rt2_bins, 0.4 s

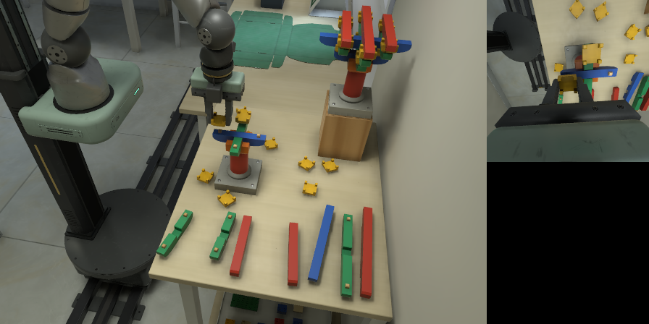R 464 -102 946, 0 0 -100, 100 2 0, 33. Base. Camera 663 -810 1524, -14 70 -70, 98 20 1

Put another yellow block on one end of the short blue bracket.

0 128 128 121 128 128 128 254 128 128 128
